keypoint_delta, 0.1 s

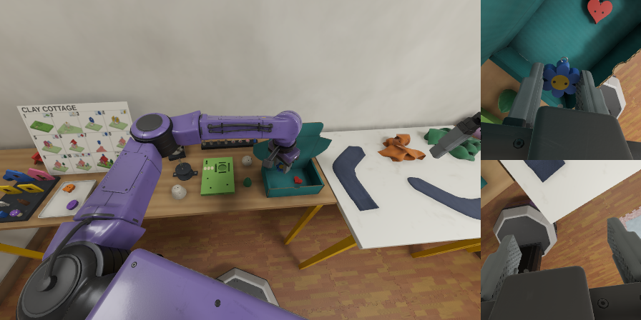R 517 274 247, 0 100 0, 95 0 -32, 94. L 157 476 380, 16 98 12, 61 0 -79, 37. Base. Head 18 49. Camera 1405, 0 76 65, 100 0 0

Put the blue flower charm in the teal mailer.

R500500500 L542507506492500508511499492 B500500500
